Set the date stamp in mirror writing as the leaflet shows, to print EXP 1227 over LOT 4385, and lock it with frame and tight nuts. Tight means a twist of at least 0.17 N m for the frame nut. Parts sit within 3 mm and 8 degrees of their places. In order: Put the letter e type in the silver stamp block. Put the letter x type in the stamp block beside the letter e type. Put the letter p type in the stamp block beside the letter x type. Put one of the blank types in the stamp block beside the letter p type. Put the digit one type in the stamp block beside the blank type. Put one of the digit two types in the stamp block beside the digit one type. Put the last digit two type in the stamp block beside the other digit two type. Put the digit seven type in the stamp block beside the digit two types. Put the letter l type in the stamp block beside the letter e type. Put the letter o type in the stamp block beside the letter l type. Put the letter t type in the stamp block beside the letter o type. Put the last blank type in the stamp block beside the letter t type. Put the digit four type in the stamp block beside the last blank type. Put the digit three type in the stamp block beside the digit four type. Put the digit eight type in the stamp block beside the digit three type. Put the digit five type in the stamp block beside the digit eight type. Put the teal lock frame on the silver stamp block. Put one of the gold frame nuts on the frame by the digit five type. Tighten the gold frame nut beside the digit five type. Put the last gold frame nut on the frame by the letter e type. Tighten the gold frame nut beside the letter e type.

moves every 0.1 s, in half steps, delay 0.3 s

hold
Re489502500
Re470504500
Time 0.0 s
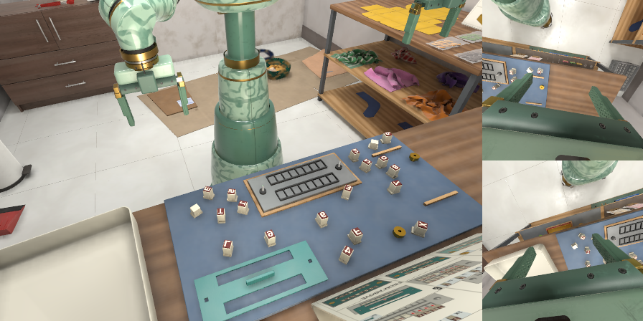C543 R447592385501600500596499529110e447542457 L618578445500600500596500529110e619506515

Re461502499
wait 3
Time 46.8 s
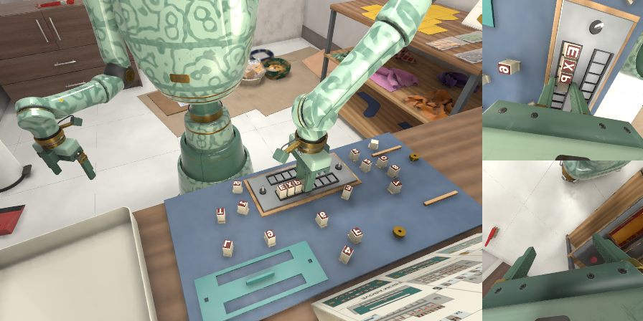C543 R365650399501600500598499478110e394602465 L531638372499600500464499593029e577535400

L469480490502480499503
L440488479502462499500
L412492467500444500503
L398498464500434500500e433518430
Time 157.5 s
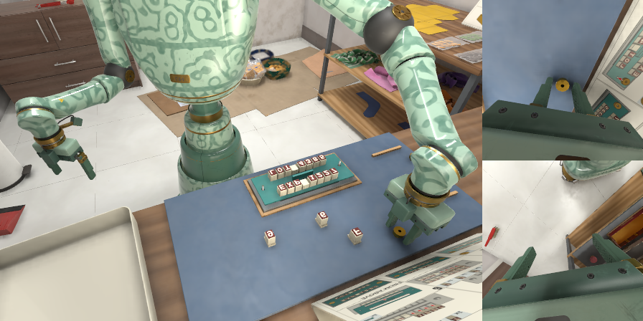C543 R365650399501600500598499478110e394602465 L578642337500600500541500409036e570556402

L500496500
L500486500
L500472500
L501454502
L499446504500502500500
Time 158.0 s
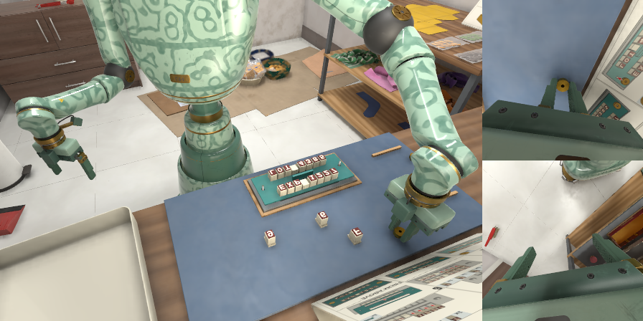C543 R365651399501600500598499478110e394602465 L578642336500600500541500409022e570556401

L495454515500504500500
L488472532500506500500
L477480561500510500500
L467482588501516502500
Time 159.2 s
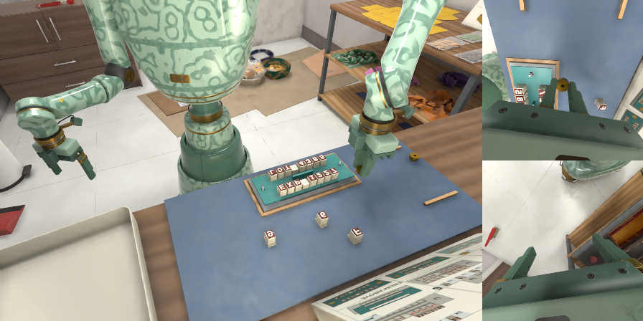C543 R365651399501600500598499478110e394602465 L563627374501600499518499402022e589529423

L491510522501504502500
hold
hold
hold
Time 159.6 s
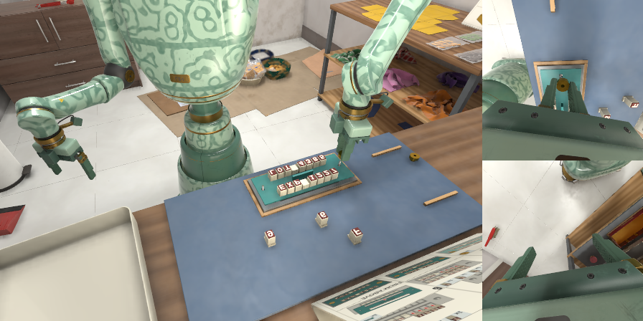C543 R365651399501600500598499478110e394602465 L558629388500600500509500400022e590523426

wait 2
L500504500
L500508500
L501512502
L501512502
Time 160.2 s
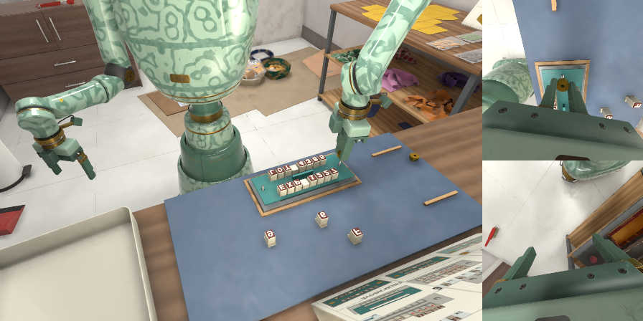C543 R365650399501600500598499478110e394602465 L558630389500600500509500400022e590523426

L500510500
L500510500
L500510500
L501510502
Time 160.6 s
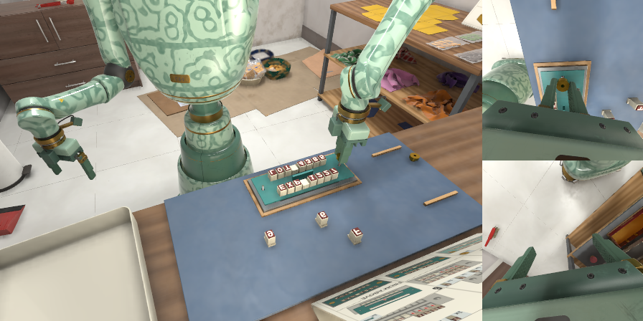C543 R365650399501600500598499478110e394602465 L558632389500600500509500400022e590524426

L501510502
L500510500
L500508500
hold
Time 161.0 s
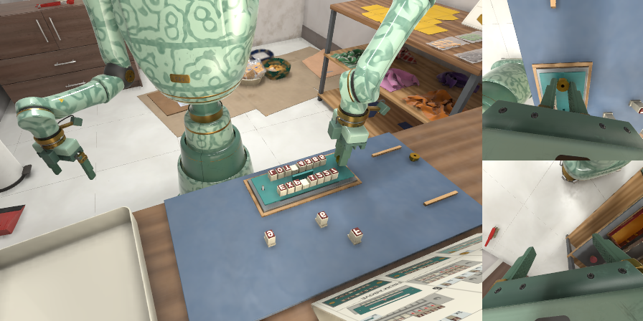C543 R365650399501600500598499478110e394602465 L558635389500600500509500400022e589526425

L500500500
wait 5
L500500500500524500500
L500500500500552500500
L500500500500580500500
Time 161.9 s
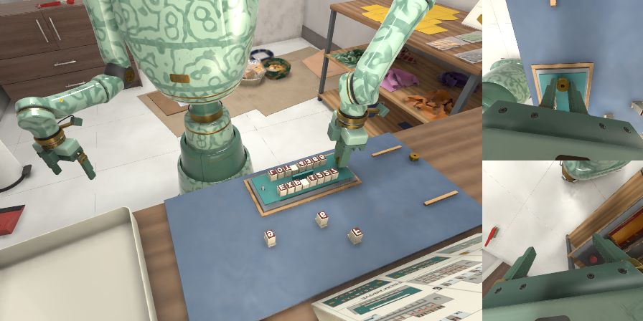C543 R365651399501600500598499478110e394602465 L558636389500600500509500400022e589528425

L501500502500602500500
L501500502500614500500
L500500500500616500500
L500500500500616500500
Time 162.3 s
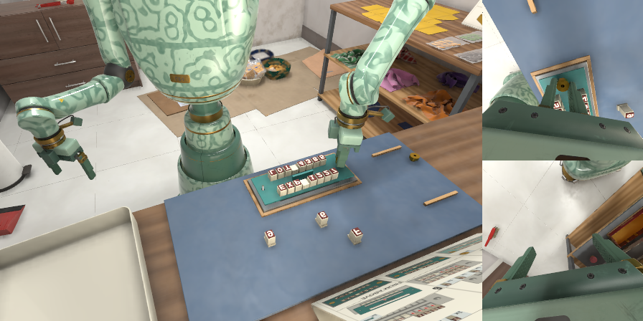C543 R365650399501600500598499478110e394602465 L558636389500600500475500403022e589528425

L500500500500614500500
L500500500500616500500
L500500500498616501500
L500500500498616501500
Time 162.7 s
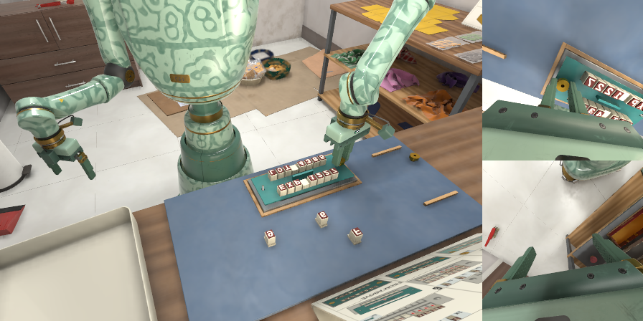C543 R365650399501600500598499478110e394602465 L558636389500600501411500454022e589528425

L500500500500616500500
L500500500500616500500
L500500500500614500500
L500500500500616500500
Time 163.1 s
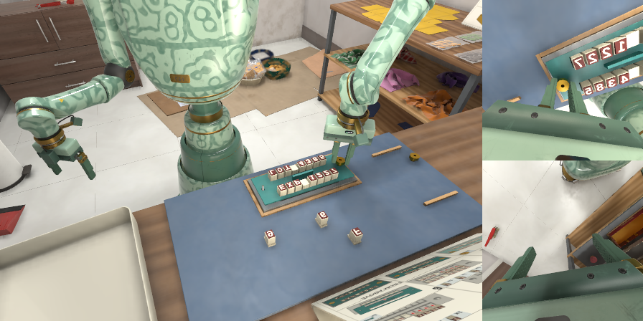C543 R365650399501600500598499478110e394602465 L558636389500600500407500537022e589527425

L500500500500616500500
L500500500500616500500
L500500500500616500500
L498500501500616500500
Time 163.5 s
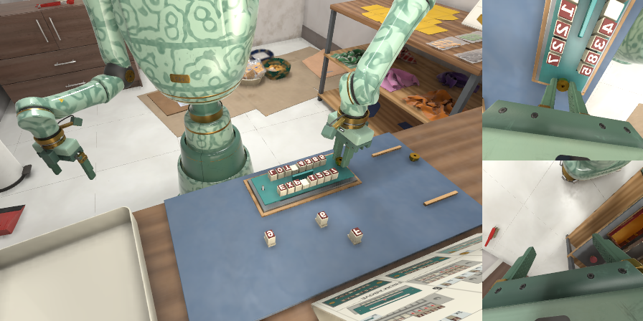C543 R365650399501600500598499478110e394602465 L558636389500600500467500594022e589527425

L498500501500616500500
L498500501500616500500
L498500501500616500500
L498500501500616500500
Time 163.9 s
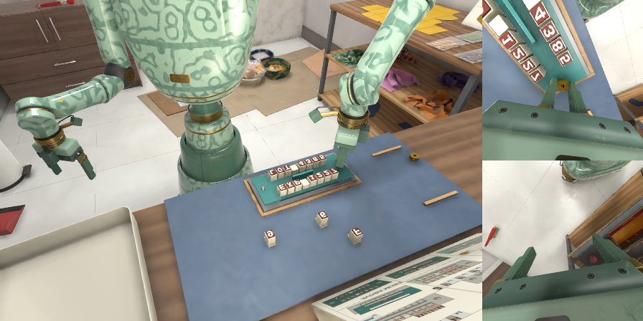C543 R365651399501600500598499478110e394602465 L558636389500600500549500587022e589527425

L498500501500610500500
L498500501500592500500
L499500503500568500500
L501500502500538500500
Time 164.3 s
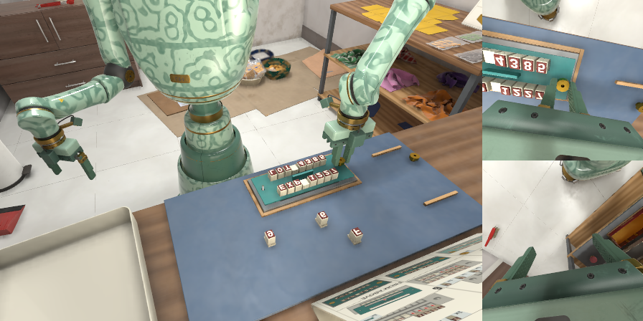C543 R365651399501600500598499478110e394602465 L558636389500600500598500520022e589527425

hold
hold
hold
L500500500500500500510
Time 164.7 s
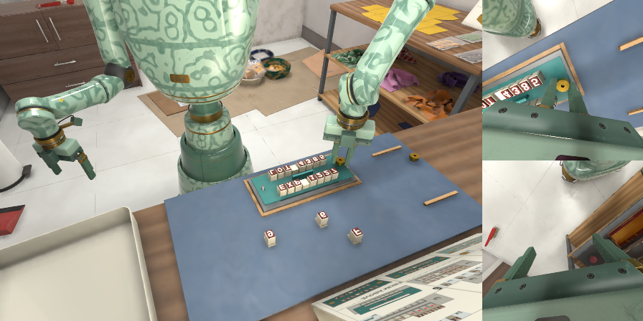C543 R365651399501600500598499478110e394602465 L558636389500600500595500469022e589527425

L500500500500500500509
hold
L500498500
L498498501500488500500
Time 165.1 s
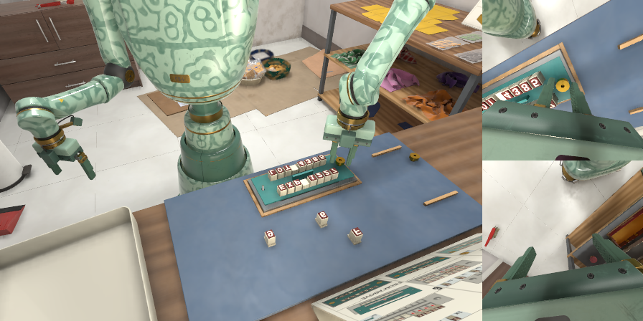C543 R365651399501600500598499478110e394602465 L558636389500600500595500468032e589527425

L498498501500466500500
L500500500500436500500
L500500500500408500500
L500498500500390500500
L500498500500386500500
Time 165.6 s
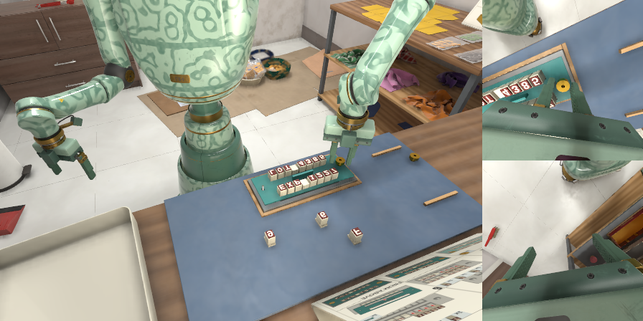C543 R365650399501600500598499478110e394602465 L558636389500600500598500479031e589527425

L501500502500384500500
L501500502500386500500
L498500501500386500500
L498500501500386500500
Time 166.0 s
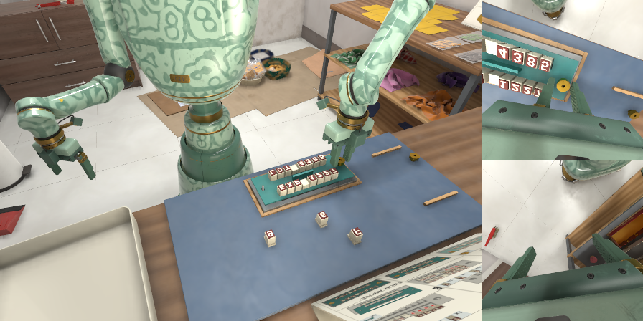C543 R365650399501600500598499478110e394602465 L558636388500600500586500551031e589527425

L501500502500384500500
L501498502500384500500
L500498500500386500500
L500500500500386500500
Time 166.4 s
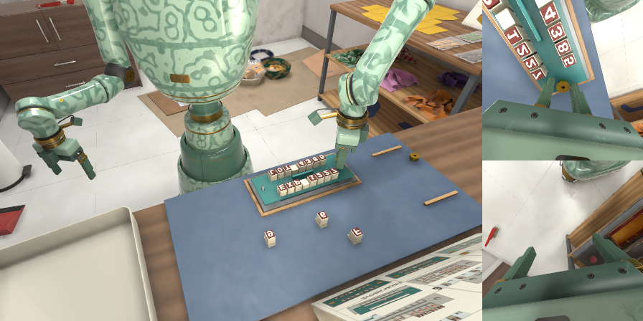C543 R365651399501600500598499478110e394602465 L557636389500600500519500598031e589528425

L500500500500384500500
L500498500500386500500
L500498500500386500500
L500500500500386500500
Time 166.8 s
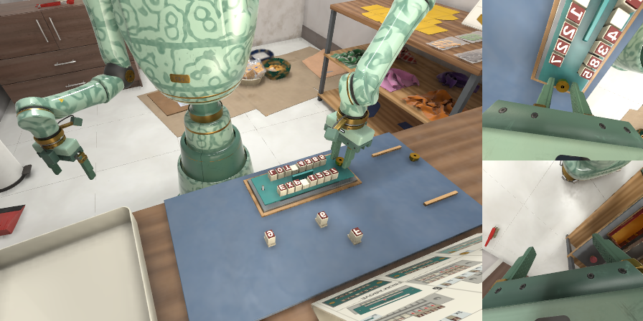C543 R365651399501600500598499478110e394602465 L558636389500600501439499579031e589528425

L500500500499386498500
L498500501499384498500
L498498501500384500500
L500498500500386500500
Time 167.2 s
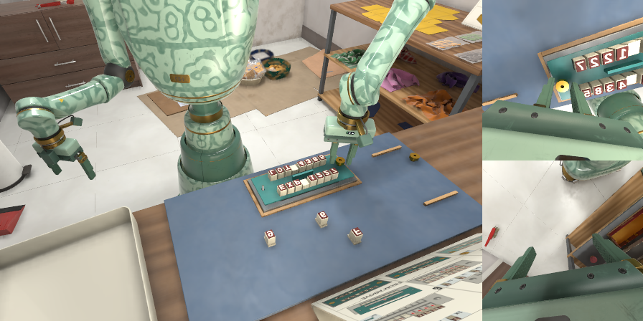C543 R365651399501600500598499478110e394602465 L558636389500600501400499507031e589527425

L502500499500386500500
L501500502500386500500
L499500503500386500500
L498498501500384500500
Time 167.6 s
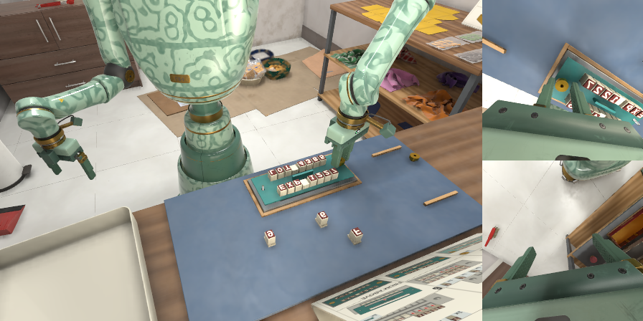C543 R365650399501600500598499478110e394602465 L558636389500600500429500430031e589527425

L500500500500398500500
L500500500500420500500
L500500500500450500485
L501498502500478500500
